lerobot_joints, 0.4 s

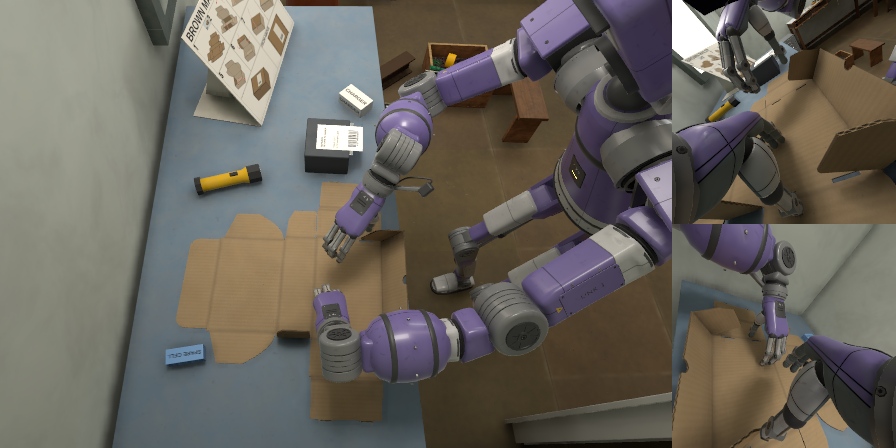R joints 70 21 -48 108 33 -78 24, 531 15 99, 8 6 -99, 83 55 10, 86, tips 16 -4 124, 21 97 126, 4 96 125, -12 98 122. L joints 85 17 -32 39 74 -89 -89, 602 148 17, 1 -2 -100, 8 100 -2, 84, tips 12 2 124, 21 -97 125, 4 -97 126, -12 -97 122. Torso joints 425. Base. Camera 691 384 948, -14 -44 -89, -97 24 4
{"right_j1.pos": 70.3, "right_j2.pos": 21.1, "right_j3.pos": -48.3, "right_j4.pos": 107.7, "right_j5.pos": 32.7, "right_j6.pos": -78.3, "right_j7.pos": 24.2, "right_grip.pos": 89, "right_thumb_x.pos": 15.9, "right_thumb_y.pos": -4.1, "right_thumb_z.pos": 124.1, "right_index_x.pos": 20.8, "right_index_y.pos": 96.8, "right_index_z.pos": 125.7, "right_middle_x.pos": 4.2, "right_middle_y.pos": 96.3, "right_middle_z.pos": 125.0, "right_ring_x.pos": -12.5, "right_ring_y.pos": 97.6, "right_ring_z.pos": 121.7, "left_j1.pos": 84.7, "left_j2.pos": 16.7, "left_j3.pos": -32.3, "left_j4.pos": 39.1, "left_j5.pos": 73.7, "left_j6.pos": -89.4, "left_j7.pos": -88.9, "left_grip.pos": 88, "left_thumb_x.pos": 11.5, "left_thumb_y.pos": 2.4, "left_thumb_z.pos": 123.9, "left_index_x.pos": 21.0, "left_index_y.pos": -96.9, "left_index_z.pos": 125.1, "left_middle_x.pos": 4.3, "left_middle_y.pos": -96.6, "left_middle_z.pos": 125.5, "left_ring_x.pos": -12.5, "left_ring_y.pos": -97.5, "left_ring_z.pos": 121.8, "t1.pos": 425.5, "forward.pos": 0.0, "left.pos": 0.0, "turn_left.pos": 0.0}

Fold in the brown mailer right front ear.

{"right_j1.pos": 67.4, "right_j2.pos": 25.9, "right_j3.pos": -44.0, "right_j4.pos": 112.5, "right_j5.pos": 28.0, "right_j6.pos": -84.2, "right_j7.pos": 33.1, "right_grip.pos": 89, "right_thumb_x.pos": 14.6, "right_thumb_y.pos": -3.6, "right_thumb_z.pos": 124.0, "right_index_x.pos": 20.8, "right_index_y.pos": 96.2, "right_index_z.pos": 125.8, "right_middle_x.pos": 4.3, "right_middle_y.pos": 96.3, "right_middle_z.pos": 125.0, "right_ring_x.pos": -12.5, "right_ring_y.pos": 97.5, "right_ring_z.pos": 121.7, "left_j1.pos": 84.7, "left_j2.pos": 16.2, "left_j3.pos": -32.5, "left_j4.pos": 37.1, "left_j5.pos": 73.5, "left_j6.pos": -88.8, "left_j7.pos": -89.9, "left_grip.pos": 86, "left_thumb_x.pos": 16.1, "left_thumb_y.pos": 0.5, "left_thumb_z.pos": 125.0, "left_index_x.pos": 21.1, "left_index_y.pos": -97.3, "left_index_z.pos": 125.0, "left_middle_x.pos": 2.8, "left_middle_y.pos": -97.7, "left_middle_z.pos": 126.4, "left_ring_x.pos": -12.5, "left_ring_y.pos": -97.6, "left_ring_z.pos": 121.8, "t1.pos": 425.0, "forward.pos": 0.0, "left.pos": 0.0, "turn_left.pos": 0.0}
